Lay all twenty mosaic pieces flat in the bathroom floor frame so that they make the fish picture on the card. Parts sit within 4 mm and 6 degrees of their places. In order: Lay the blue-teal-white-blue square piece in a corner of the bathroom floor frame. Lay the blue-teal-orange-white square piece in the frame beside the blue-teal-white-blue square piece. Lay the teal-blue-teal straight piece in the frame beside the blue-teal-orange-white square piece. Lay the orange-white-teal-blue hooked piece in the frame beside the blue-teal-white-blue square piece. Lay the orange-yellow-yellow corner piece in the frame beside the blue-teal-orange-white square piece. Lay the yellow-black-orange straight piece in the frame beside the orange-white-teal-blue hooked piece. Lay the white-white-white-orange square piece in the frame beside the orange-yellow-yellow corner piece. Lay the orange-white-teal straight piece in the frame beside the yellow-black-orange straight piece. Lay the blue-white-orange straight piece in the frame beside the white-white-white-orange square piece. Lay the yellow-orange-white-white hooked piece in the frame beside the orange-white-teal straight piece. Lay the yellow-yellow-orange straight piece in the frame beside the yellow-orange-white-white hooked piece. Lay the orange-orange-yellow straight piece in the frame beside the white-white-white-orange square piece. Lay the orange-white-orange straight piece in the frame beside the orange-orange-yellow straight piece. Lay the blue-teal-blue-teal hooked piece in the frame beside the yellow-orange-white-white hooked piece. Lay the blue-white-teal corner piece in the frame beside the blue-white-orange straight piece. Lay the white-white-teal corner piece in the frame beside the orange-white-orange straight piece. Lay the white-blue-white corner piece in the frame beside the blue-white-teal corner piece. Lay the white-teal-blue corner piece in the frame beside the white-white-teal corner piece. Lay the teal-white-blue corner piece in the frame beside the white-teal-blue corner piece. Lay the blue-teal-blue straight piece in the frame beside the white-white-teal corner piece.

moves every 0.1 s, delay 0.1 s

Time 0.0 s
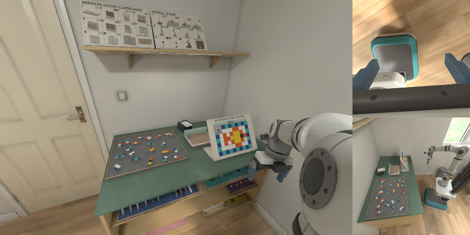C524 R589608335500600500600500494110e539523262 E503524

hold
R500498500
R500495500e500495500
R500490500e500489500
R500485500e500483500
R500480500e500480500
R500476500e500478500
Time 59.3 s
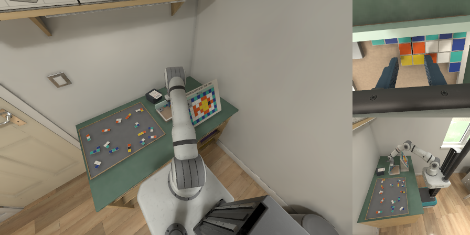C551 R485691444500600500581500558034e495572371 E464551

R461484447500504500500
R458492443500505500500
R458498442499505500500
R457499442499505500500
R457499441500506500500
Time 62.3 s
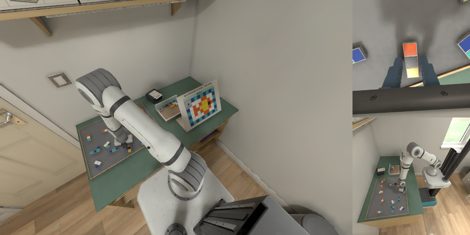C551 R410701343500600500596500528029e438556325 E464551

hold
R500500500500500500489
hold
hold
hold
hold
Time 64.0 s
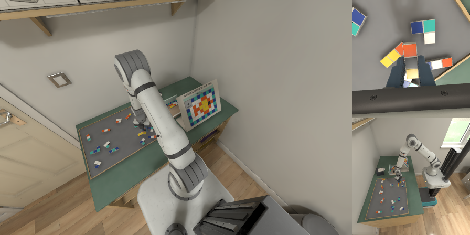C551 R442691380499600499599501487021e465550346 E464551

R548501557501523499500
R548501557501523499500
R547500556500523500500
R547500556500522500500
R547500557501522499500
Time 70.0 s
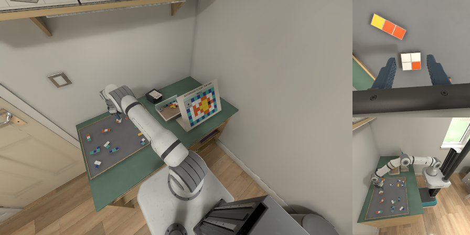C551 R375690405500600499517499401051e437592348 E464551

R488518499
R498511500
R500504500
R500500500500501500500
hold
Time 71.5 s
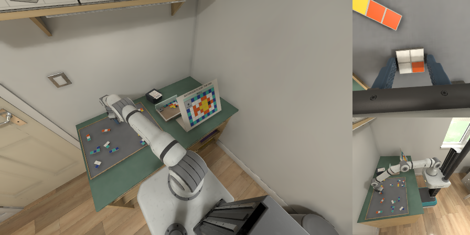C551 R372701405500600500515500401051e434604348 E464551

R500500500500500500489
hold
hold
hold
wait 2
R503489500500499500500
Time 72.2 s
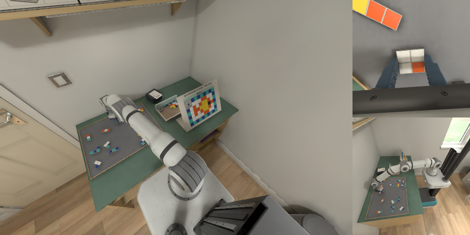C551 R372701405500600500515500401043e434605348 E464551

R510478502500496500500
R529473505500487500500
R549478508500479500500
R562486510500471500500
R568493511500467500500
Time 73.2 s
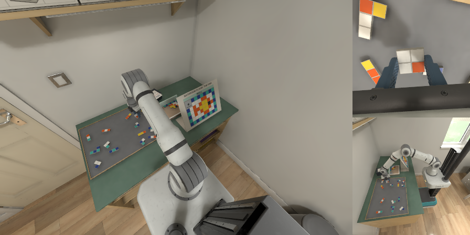C551 R421691413499600500587501450043e460569357 E464551

R568500517500457500500
R567500521500458500500
R565499527500460500500
R561499533500462499500
R556500537500465499500
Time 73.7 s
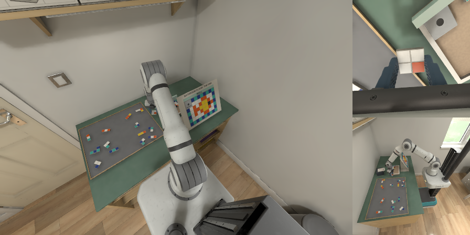C551 R455691424499600500598501520043e479566365 E464551

R549501536500471500500
R541502532500478500500
R528505523500486500500
R516508514501492499500
R506506505501496499500
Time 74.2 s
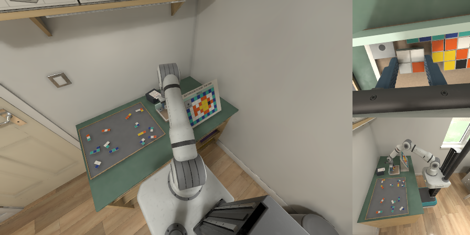C551 R476693439499600499582501557043e490574371 E464551

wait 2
R500499500
hold
R501500500
R501502500
R501503500
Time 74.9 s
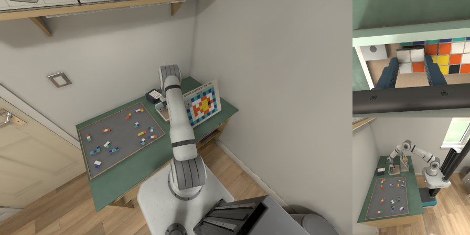C551 R477694440500600500581500559043e490575371 E464551

R501503500
R501503500
R500504500
R500504500
R500503501
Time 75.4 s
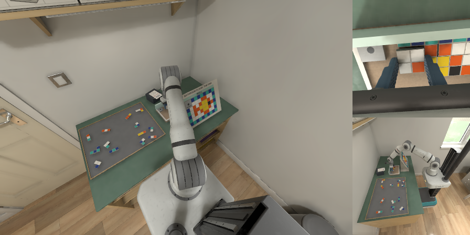C551 R477696440500600500581500559043e490576372 E464551

R501501501
R501501501
hold
hold
hold
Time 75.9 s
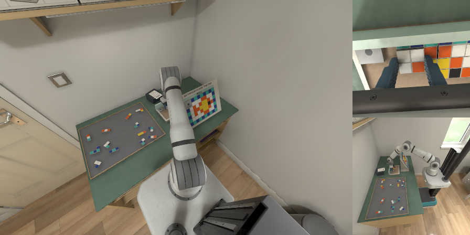C551 R477697441500600500581500559043e490577372 E464551

R500500500500500500504
hold
hold
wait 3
R498488499
R493477496500500501482
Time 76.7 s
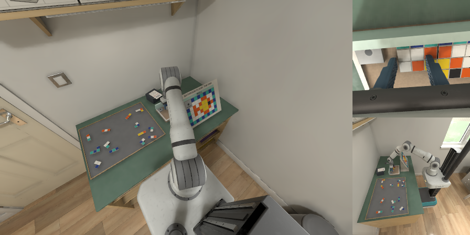C551 R477697441500600500581500559047e490576372 E464551

R476471485
R459475474501500501500
R445484467502500501500
R441492464502500501500
R439498462502500501500
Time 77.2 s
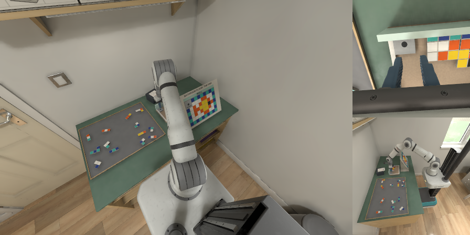C551 R460686430499600502581500559029e480563363 E464551

R439499462502500502500
R439500462502500502500
R439500463502500502500
R439500463502499502500
R439500463502499503500
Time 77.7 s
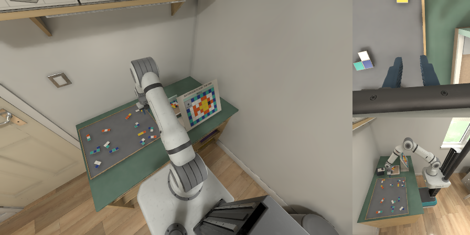C551 R428686411496600506581499559029e462559352 E464551

R439499464503500503500
R438500466503500503500
R436500468
R436500469502500502500
R435499470503500502500
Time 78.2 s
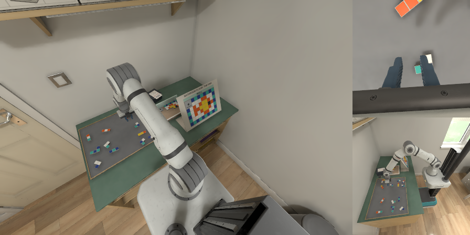C551 R396686394493599510580500560029e445562340 E464551

R435499470503499503500
R435500471502499503500
R434500473502500503500
R434500472503500502500
R434500472503500502500
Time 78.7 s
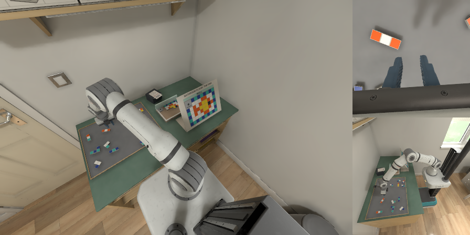C551 R363685379489598515580500560029e429573329 E464551

R435502472502499502500
R437504473502499502500
R444510476
R455515481501500502500
R472520489
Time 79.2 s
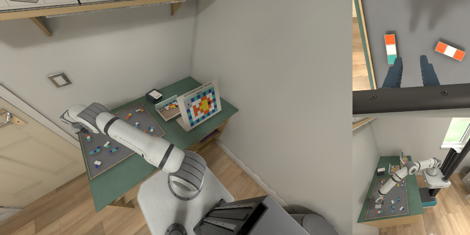C551 R332688366487597518580499560029e417597320 E464551

R487519495501500501500
R497512499
R499504500
hold
hold
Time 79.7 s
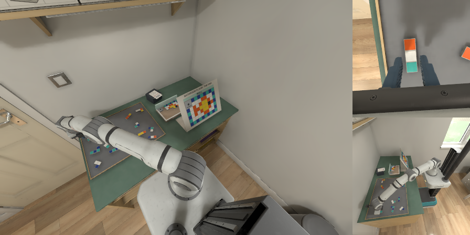C551 R326694363486597519580500560029e415605319 E464551

R500505499
R500511499
R500514499
R500512500
R501509500
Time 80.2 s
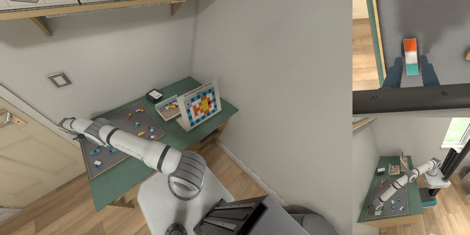C551 R326699363486597519580500560029e415609319 E464551

R500506500
hold
hold
hold
R501500500500500500489
hold
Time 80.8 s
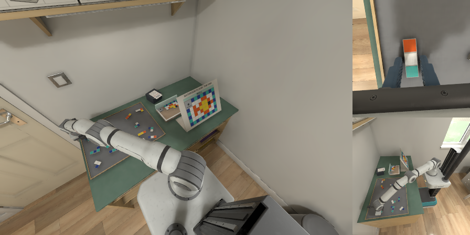C551 R326701363486597519580500560029e415611319 E464551

hold
hold
hold
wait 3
R503489501
R508478504500499500500
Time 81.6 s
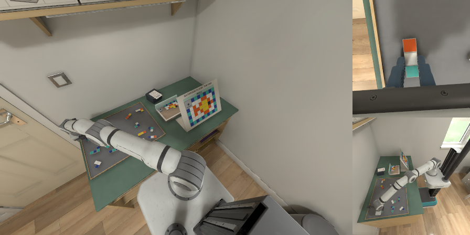C551 R327701363486597519580500560021e415609319 E464551

R525473512500495501500
R544478520500491500500
R558486526500489500500
R563493528500488500500
R565498528499486499500
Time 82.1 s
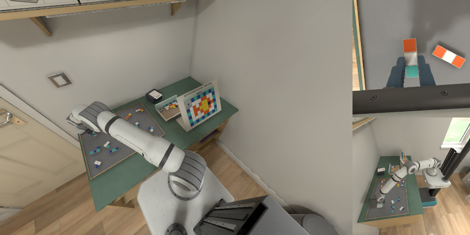C551 R345691372483597518571500570021e425580327 E464551

R564499529499485499500
R564500528500485499500
R564500528500484500500
R564500528500483500500
R564500529500482500500
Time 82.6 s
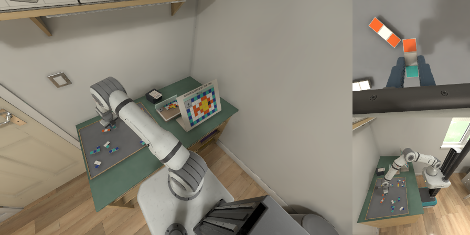C551 R378691386478597512550500586021e441566339 E464551

R563500529500482499500
R563500529500482499500
R563499529500481500500
R564500528500481500500
R564500528500481500500
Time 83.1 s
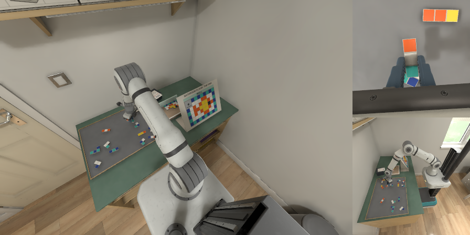C551 R410691401476597505521500598021e460561352 E464551

R563500529500481499500
R563499529500481499500
R563500529500481500500
R564500529500482500500
R564500528500482500500
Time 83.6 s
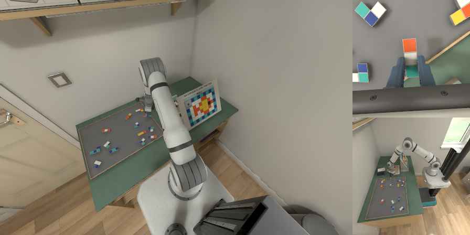C551 R443691416475597497488500599021e480563363 E464551

R563500528500483500500
R563500529500483500500
R564500529500484499500
R564500529501485499500
R563500528501487500500
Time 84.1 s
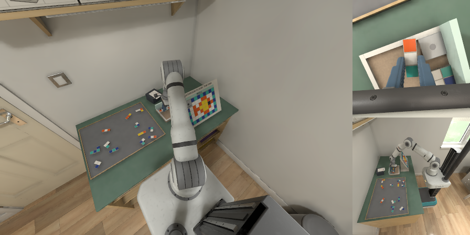C551 R475691430478597489459500591021e498570371 E464551

R561500528500488500500
R555501525500490500500
R546503521500492500500
R532506514500494500500
R519508509500496499500
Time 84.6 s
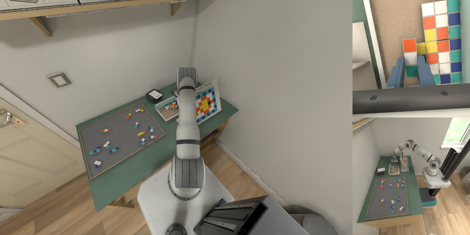C551 R503691443479597486443500582021e513582376 E464551

R508506504
hold
hold
hold
hold
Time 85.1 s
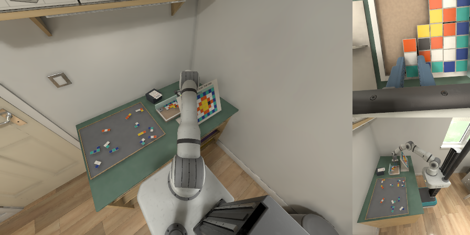C551 R506694444481597485441501581021e513584376 E464551

R500501500
R500502501
R500503501500501500500
R500503500
R500504499
R500504500
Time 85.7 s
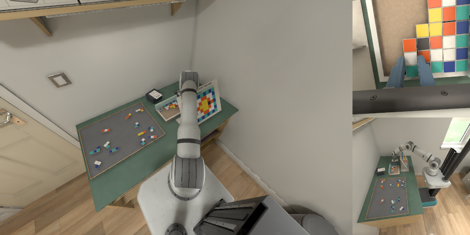C551 R506695445481597485442500581021e513586377 E464551

R500503501
R500502501
hold
R500500501
R500500501
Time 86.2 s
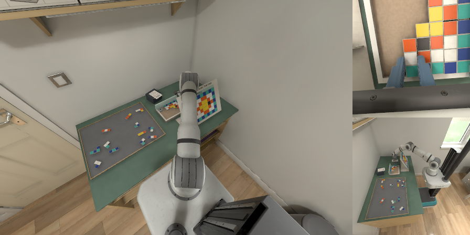C551 R506696445481597485442501581021e513587377 E464551

hold
hold
hold
R500499500500500500504
hold
hold
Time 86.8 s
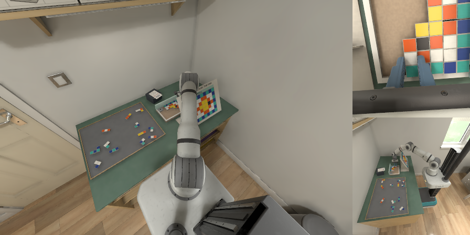C551 R506696445481597485442501581025e513587377 E464551

hold
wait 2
R497488498501500500500
R491477494501501499505
R476471482502504498500
R460476467502507496500
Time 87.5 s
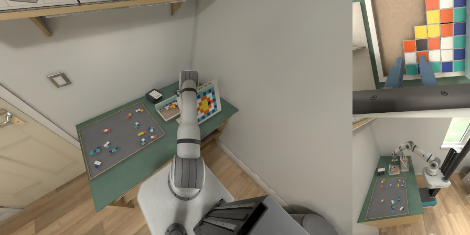C551 R504690443481597487443500582027e511578374 E464551

R449484457503509494500
R446492452504510493500
R447498449504511493500
R449499446503512493500
R453499443503513492500
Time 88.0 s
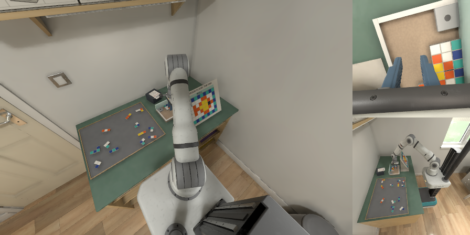C551 R478685421490599496458500591030e492556361 E464551

R458499440503513492500
R464500436502513492500
R469500433502512492500
R472501432501512492500
R475503433501511492500
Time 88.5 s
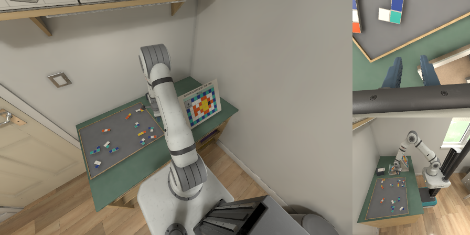C551 R459685389504600502478499598030e474545346 E464551

R479510441500509493500
R483517452500507495500
R489522470500505497500
R495521486500503499500
R499513496
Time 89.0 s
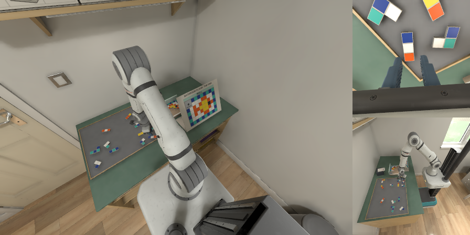C551 R450692365514599502491499600030e460547340 E464551

R500505499499501500500
hold
hold
R501505501
R502511502
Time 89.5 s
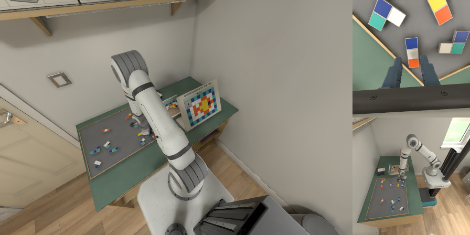C551 R449695364514599501492500600030e460549341 E464551

R502515502
R501514501
R500510500
R500506500
hold
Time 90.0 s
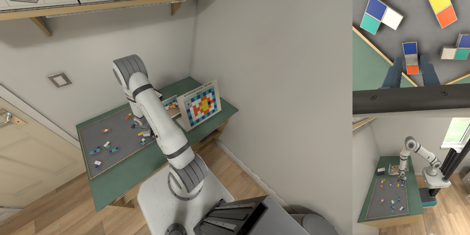C551 R450701365514599501492500600030e458554345 E464551

hold
R500500500500500500489
hold
hold
hold
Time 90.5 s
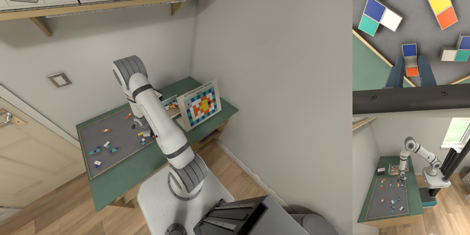C551 R450701365514599501492500600021e458554345 E464551

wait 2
R502488503500501500500
R504477511500504500500
R509474531501511500500
R514480551500519500500
R517489566500526500500
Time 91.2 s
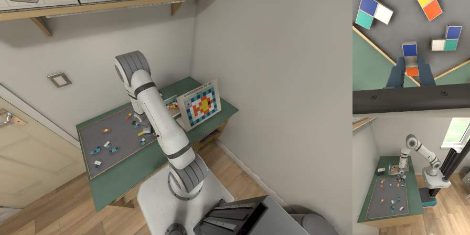C551 R452693374514599500502500600021e465550346 E464551

R519495570500529500500
R519499570500532500500
R519500571500533500500
R519501571501532499500
R519501570501530499500
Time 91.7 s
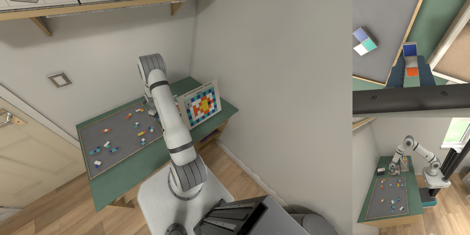C551 R462691409511599492554501584021e477562362 E464551

R517501563501525500500
R515502554501520500500
R510505538501513500500
R505507524501507500500
R501505511
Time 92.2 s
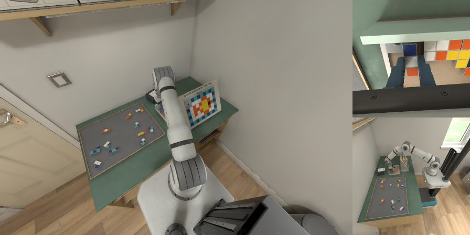C551 R469693435508599489580500560021e484579372 E464551

hold
R500500500500500500500
hold
hold
hold
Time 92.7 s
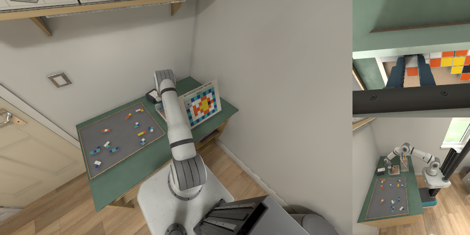C551 R470694437508599489581500559021e484580372 E464551

R499500500
R498502501
R499503501
R500503501
R500503501
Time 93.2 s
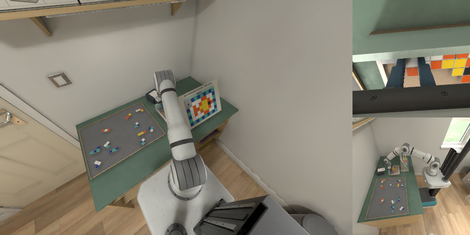C551 R469695438508599489581500559021e484582372 E464551

R500504500
R500504500
hold
R500501501
R500501500
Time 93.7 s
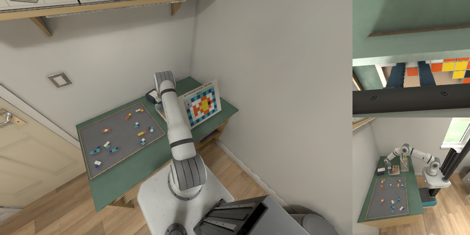C551 R469696438508599489581500559021e484583373 E464551

hold
hold
hold
R500500500500500500504
hold
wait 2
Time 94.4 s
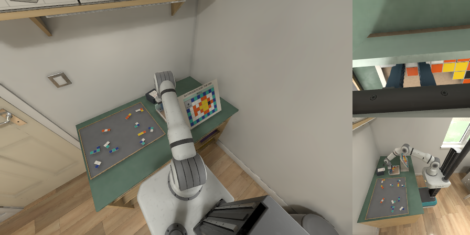C551 R469697438508599489581500559025e483583373 E464551

hold
hold
R501487498
R499474497501501500540
R485461498502501501540
R466460500502502501540
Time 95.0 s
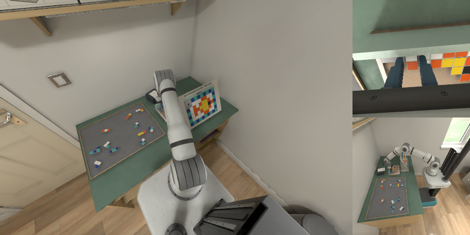C551 R469690437508599490581500558025e483576370 E464551

R446471505502502502540
R434487508503502502537
R429499505503502502500
R427501500504503503500
R428503493504503503500
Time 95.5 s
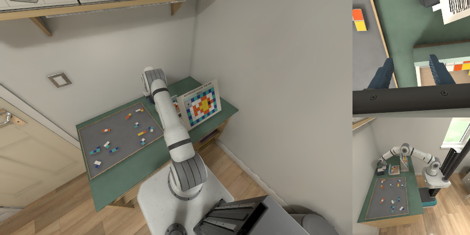C551 R439680439505600494583500555068e468581367 E464551

R432508489504503503500
R446521489503502502500
R463532492502501502500
R481533496502501502500
R492526499
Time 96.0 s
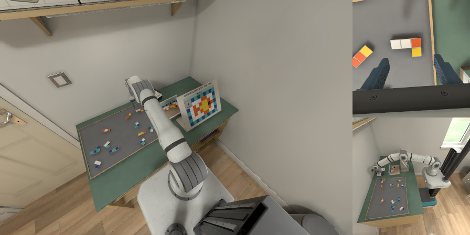C551 R412690435501600499585500552073e456594364 E464551

R499513500
R501505500
hold
hold
R501505500
